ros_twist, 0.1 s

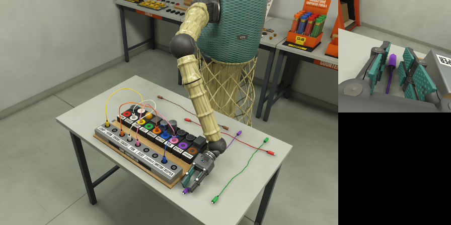R 945 -415 31, 67 -67 -31, -71 -71 0, 27. Base. Camera 1741 -566 1034, -80 7 -60, 9 100 -1

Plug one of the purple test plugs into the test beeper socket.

twist: {linear: {x: 0.008, y: -0.014, z: -0.016}, angular: {x: 0.00, y: 0.00, z: 0.00}}
gripper: {position: 0.027}
cmd_vel: {linear: {x: 0.000, y: 0.000}, angular: {z: 0.00}}
